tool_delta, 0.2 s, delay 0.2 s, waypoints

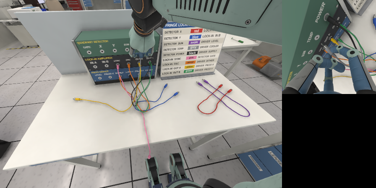R -5 199 422, -9 79 61, 12 61 -78, 20, tips 0 29 108, 12 6 145, -10 4 144. Base. Head -9 49. Camera 1276, 0 75 66, 100 0 0

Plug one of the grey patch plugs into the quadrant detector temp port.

R501492506500500500484t500500501i487498493m512501495 B500500500 E499500
